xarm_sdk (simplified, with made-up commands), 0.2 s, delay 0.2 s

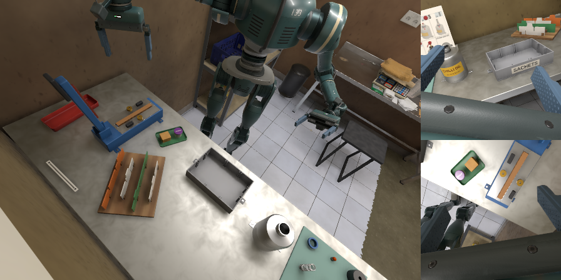R 476 -425 1208, 9 10 -99, 23 -97 -8, 110. L 382 277 1045, 76 -65 -7, -61 -67 -42, 110. Base. Camera 975 -131 1585, -59 3 -81, -21 96 19
right.set_servo_cartesian([475.9, -424.7, 1207.6, -175.3, -6.3, 12.7])
right.set_gripper_position(850)
left.set_servo_cartesian([381.7, 276.6, 1044.5, -99.4, -64.7, -122.3])
left.set_gripper_position(850)
base.move(0.0, 0.0, 0.0)

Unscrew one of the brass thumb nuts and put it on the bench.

right.set_servo_cartesian([437.4, -480.6, 1232.7, -178.5, -1.8, -2.5])
left.set_servo_cartesian([381.8, 276.5, 1044.4, -99.4, -64.7, -122.3])
base.move(-0.1, -0.1, 0.0)
